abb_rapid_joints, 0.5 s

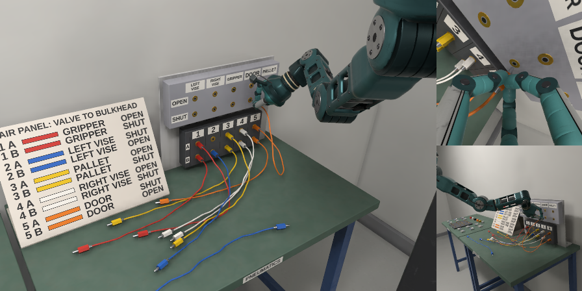R joints 31 45 54 44 -93 17, 696 -208 221, 80 1 -61, 31 -86 40, 0, tips 0 -10 151, 1 0 147, -12 7 151. Torso joints 825. Base. Camera -265 531 739, 74 -45 -50, -50 -86 5
MoveAbsJ [30.8,44.7,54.4,43.7,-92.9,17.1], vmax, fine, tool0;
g_MoveTo 0.0;
Set_thumb [0.0,-10.5,151.1];
Set_index [0.6,0.3,146.7];
Set_middle [-11.9,6.9,150.9];
Set_torso [825.0];
Set_base [0.0,0.0,0.0];

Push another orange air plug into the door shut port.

MoveAbsJ [29.0,49.0,48.8,40.7,-93.2,20.1], vmax, fine, tool0;
g_MoveTo 0.4;
Set_thumb [0.0,-0.5,146.1];
Set_index [-3.4,-1.7,143.7];
Set_middle [-1.4,-0.1,143.9];
